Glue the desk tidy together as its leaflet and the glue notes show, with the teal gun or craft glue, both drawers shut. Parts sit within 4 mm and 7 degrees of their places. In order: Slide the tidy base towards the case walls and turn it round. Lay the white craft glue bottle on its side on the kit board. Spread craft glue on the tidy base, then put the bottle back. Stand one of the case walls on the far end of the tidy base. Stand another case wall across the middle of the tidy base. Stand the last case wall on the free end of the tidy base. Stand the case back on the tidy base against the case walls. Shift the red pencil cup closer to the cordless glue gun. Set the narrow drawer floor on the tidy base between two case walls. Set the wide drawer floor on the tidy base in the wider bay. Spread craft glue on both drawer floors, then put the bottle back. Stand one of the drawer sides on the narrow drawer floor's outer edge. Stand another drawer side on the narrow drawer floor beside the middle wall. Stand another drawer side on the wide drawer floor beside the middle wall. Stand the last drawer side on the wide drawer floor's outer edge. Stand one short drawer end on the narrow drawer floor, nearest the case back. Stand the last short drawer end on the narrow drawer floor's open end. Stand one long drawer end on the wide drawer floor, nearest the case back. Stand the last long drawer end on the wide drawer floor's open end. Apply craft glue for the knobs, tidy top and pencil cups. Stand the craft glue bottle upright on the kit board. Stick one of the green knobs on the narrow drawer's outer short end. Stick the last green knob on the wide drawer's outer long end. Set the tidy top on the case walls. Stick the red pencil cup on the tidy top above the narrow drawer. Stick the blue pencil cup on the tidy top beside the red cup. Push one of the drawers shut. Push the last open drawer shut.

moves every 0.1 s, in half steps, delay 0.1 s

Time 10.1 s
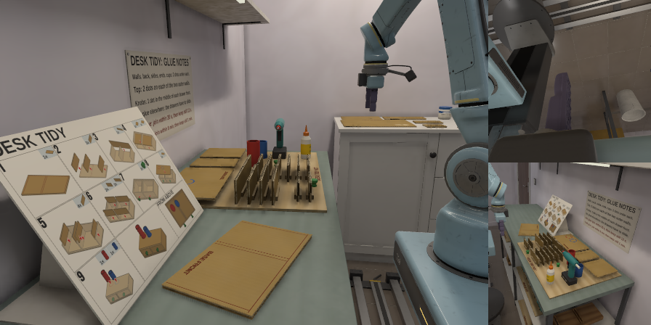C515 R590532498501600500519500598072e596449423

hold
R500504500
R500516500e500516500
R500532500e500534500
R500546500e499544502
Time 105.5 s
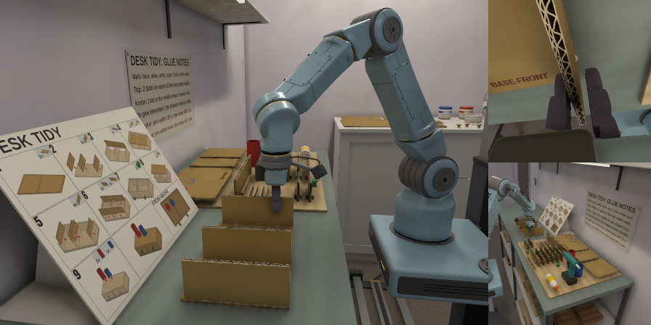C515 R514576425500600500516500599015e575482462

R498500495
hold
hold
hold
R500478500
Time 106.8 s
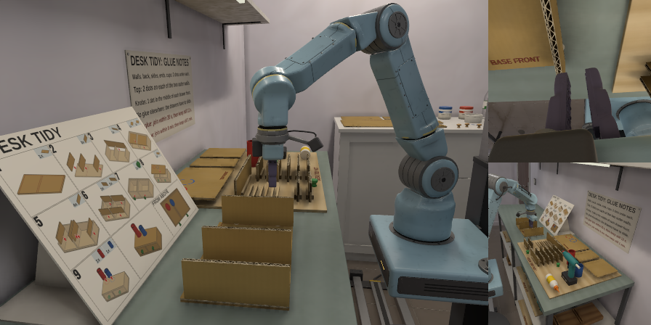C515 R512563431500600500500500600015e580479466

R487494556500462500500
R488496554500462500500
R487498556500462500500
R487498556502464501500
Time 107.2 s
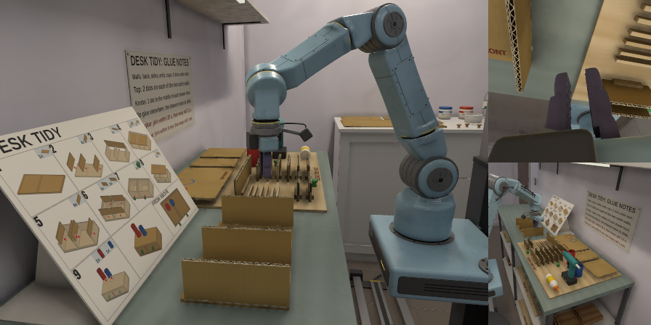C515 R509562443500600499472501596015e580479471

R488500554502464501500
R488500554500462500500
R487500556500462500500
R487500556500464500500
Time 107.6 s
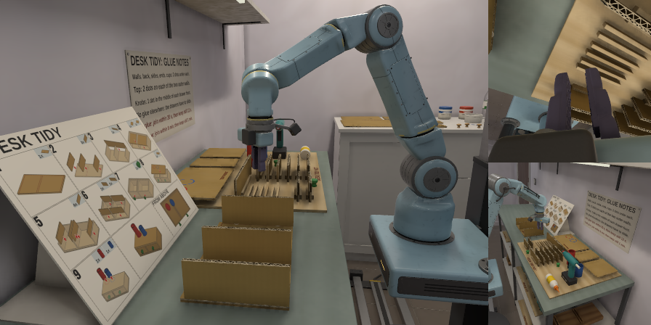C515 R506561456500600500446500584015e580479477

R486500554500464500500
R485500555500462500500
R487502556500462500500
R487502556500464500500
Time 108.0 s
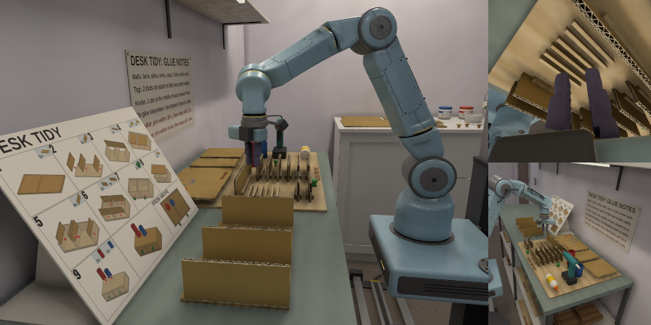C515 R503561470500600499422501563015e579480483

R487502556502464501500
R487502556502462501500
R486502554500462500500
R488504550500466500500
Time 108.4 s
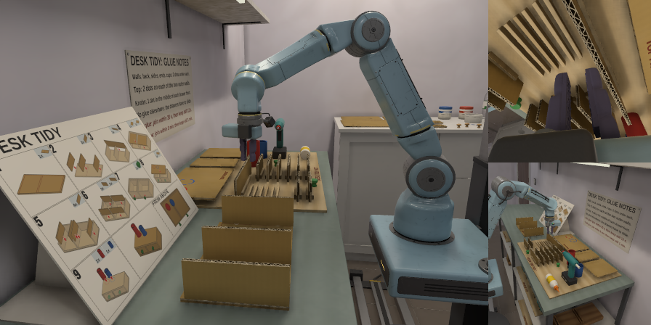C515 R501562481500600500409500542015e577481488

R489504548500468500500
R492502537500476500500
R494502524500484500500
R497500510
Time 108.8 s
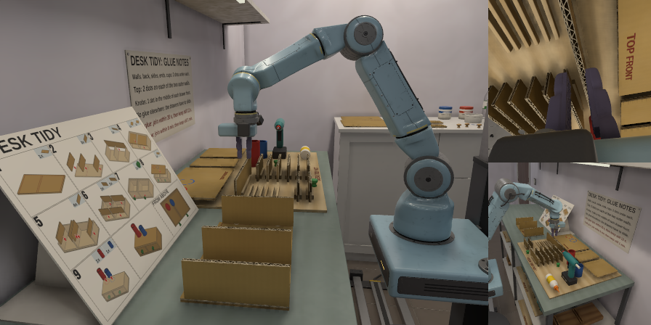C515 R498563491500600499402500519015e576483493

R498500504
hold
hold
R500518500
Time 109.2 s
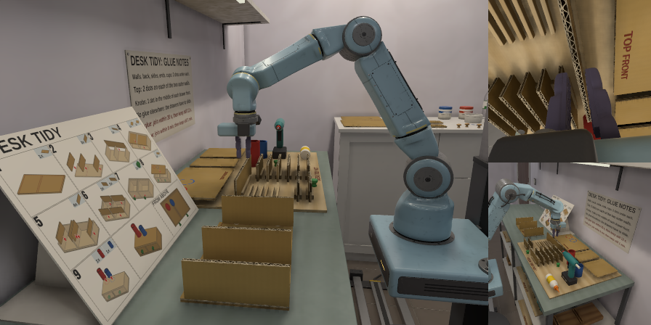C515 R498563492500600499401500516015e575483494

R500536500
R500544500e485512512
R500544500e484512514
R495538502
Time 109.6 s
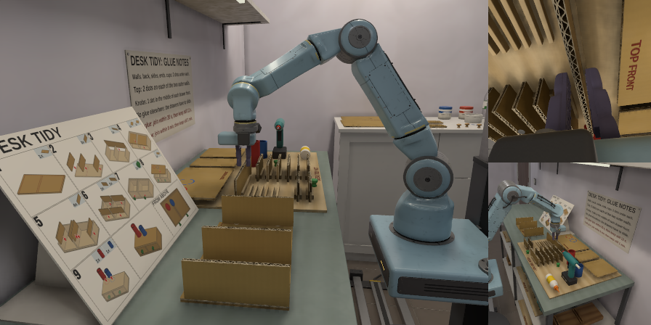C515 R498570492500600499401500516015e573484495

R493528501
R496514500
hold
hold
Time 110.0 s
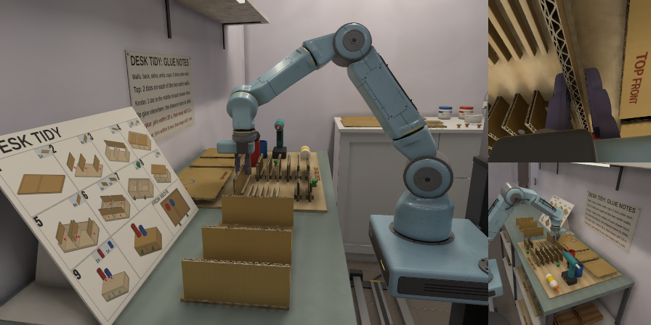C515 R497575492500600499401500516015e570486496

R500498500500498500485
hold
hold
hold
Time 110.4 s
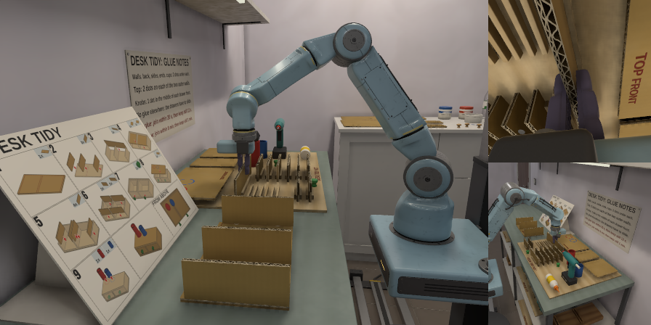C515 R497575492500600499401500516006e570486496

hold
hold
R500482500
R499460497
R497444485
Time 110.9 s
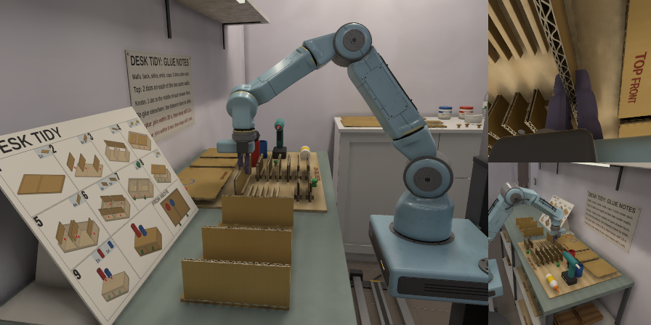C515 R497574492500600499401500516006e571486496

R492438467
R488444440
R484452418
R481464405
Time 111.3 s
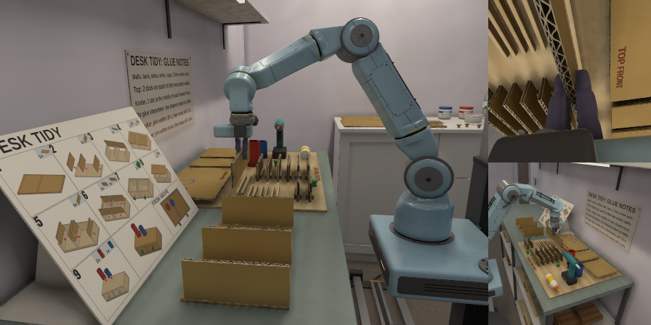C515 R495561485500600499401500516006e573484492

R480474404
R479482401
R480486400
R480488400
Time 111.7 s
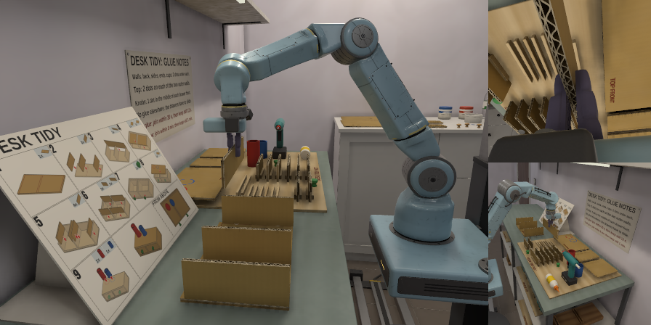C515 R491555464500600500401500516006e568485484

R480492400
R480496400
R479498401
R479500401
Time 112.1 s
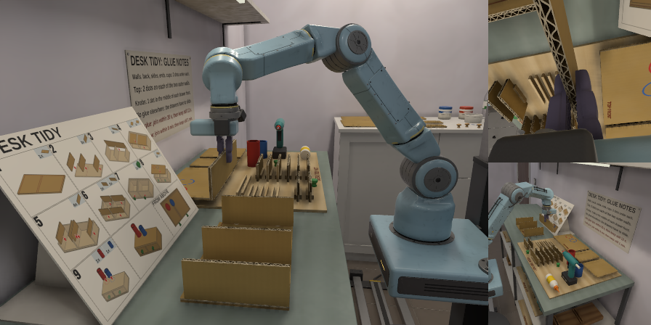C515 R486553441500600500401500516006e561490474

R481502398
R480504400
R480506400
R480510407
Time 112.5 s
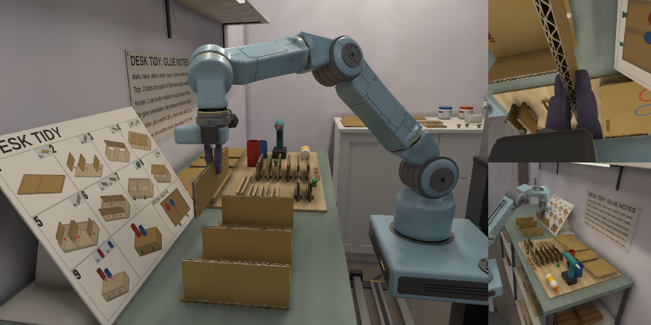C515 R481553419500600500401500516006e552499460

R484512418
R486514439
R492514460
R496508482
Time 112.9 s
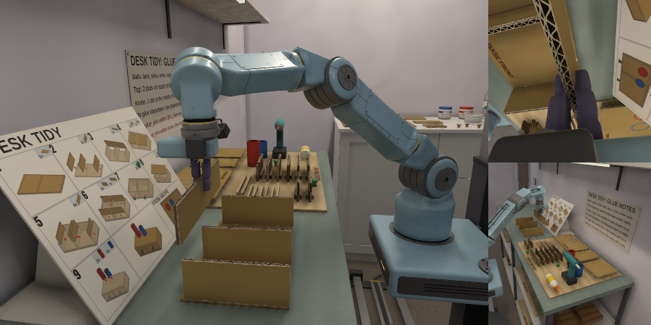C515 R478556401500600500401500516006e546510446

hold
hold
R500518500
R500536500
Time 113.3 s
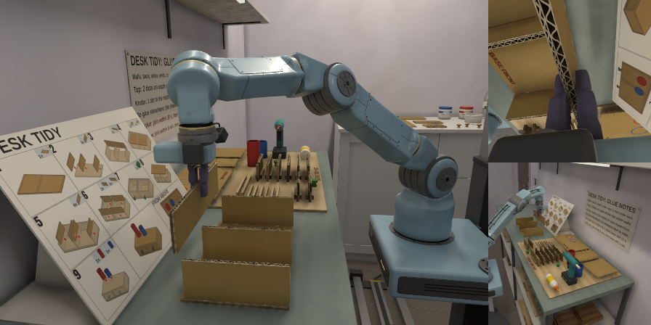C515 R477557399500600500401500516006e545512444

R500548500
R502550501
R502550501
R500546500
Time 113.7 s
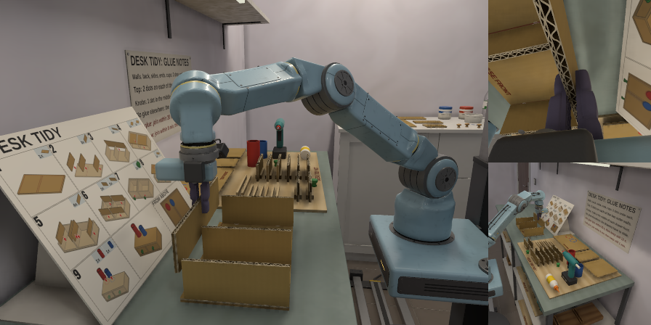C515 R477566399500600500401500516006e545512446

R504538500
R507528499
R504516500
R500510500
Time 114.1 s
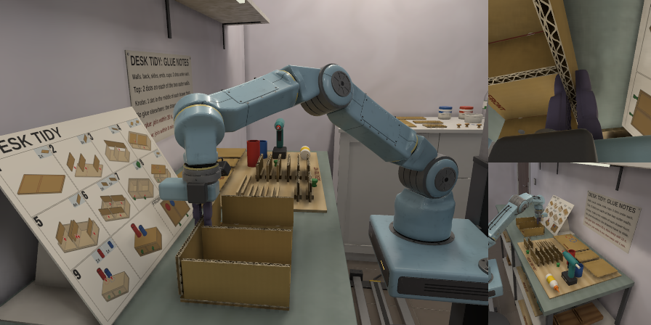C515 R478575399500600500401500516006e544513447

hold
hold
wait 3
R500502500500500500510
R500502500500500500509
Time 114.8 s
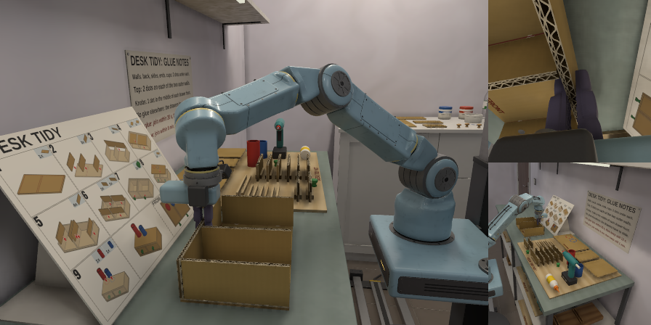C515 R478576399500600500401500516006e544513447

hold
R501500498
hold
R504500500
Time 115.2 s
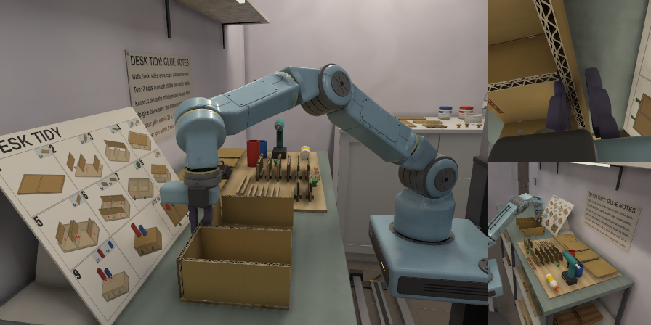C515 R478576399500600500401500516015e544513447

R504500500
hold
hold
hold
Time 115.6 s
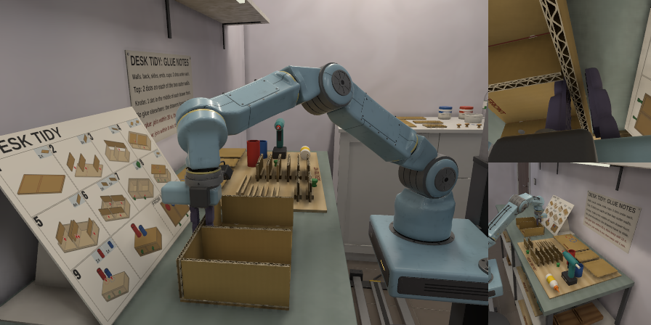C515 R479576399500600500401500516015e544512448

R500480500
R502460501
R502450505
R501456512
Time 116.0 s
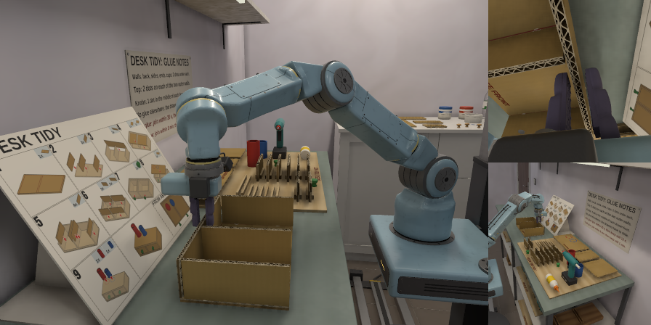C515 R479571399500600500401500516015e545511447

R504466536500496500500
R509476561500494500500e512466551
R511482584500492500500e517458567
R513486597501492498500
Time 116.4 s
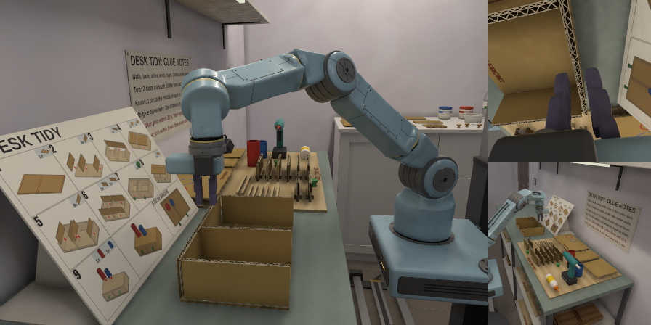C515 R480564409500600500401500513015e548506453

R515486602501490498500
R514490604500490500503
R514490604500490500500
R515492602500490500500
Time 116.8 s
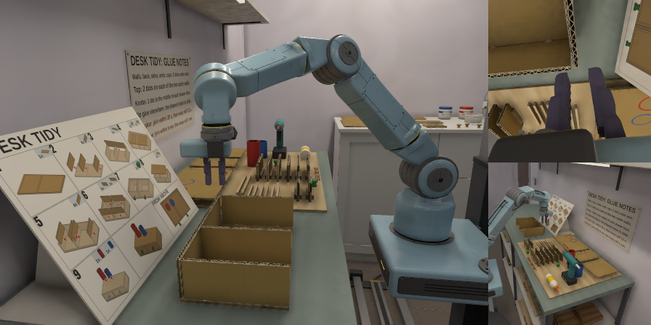C515 R484561431500600500400500505018e554496468

R514494604500490500500
R514494604500490500500
R514494604500490500500
R516494605500490500500
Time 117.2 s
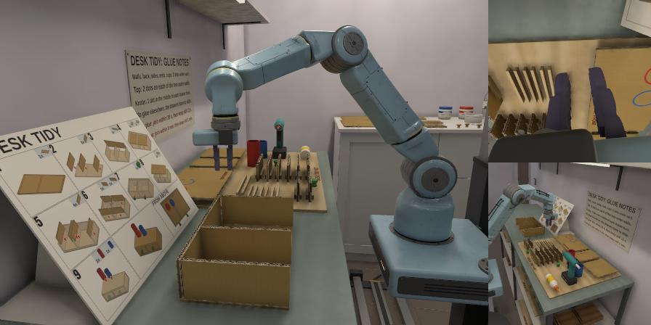C515 R487559454500600499400500497018e561490480

R516494605501490498500
R515494607501490498500
R513496606500490500500
R514496604500490500500
